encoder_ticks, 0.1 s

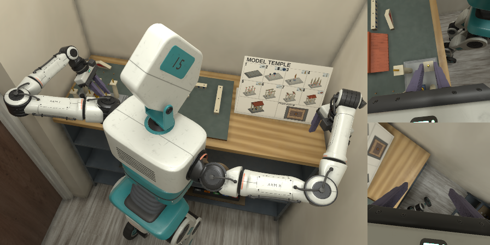R joints 124 70 -99 84 -86 111 -127, 441 -492 1119, 7 -6 -100, -64 -76 0, 128. L joints 73 134 -73 122 128 -82 -78, 199 448 1010, 18 -40 -90, -91 -41 0, 30. Torso joints 360. Base. Camera -369 -391 2030, 51 34 -79, 57 -82 2
3458,2847,924,3002,1074,3311,604,128,2883,3569,1219,3434,3502,1113,1159,30,360,0,0,2048

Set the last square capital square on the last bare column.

3458,2846,924,3002,1074,3311,604,128,2883,3569,1219,3434,3502,1113,1159,41,360,0,0,2048
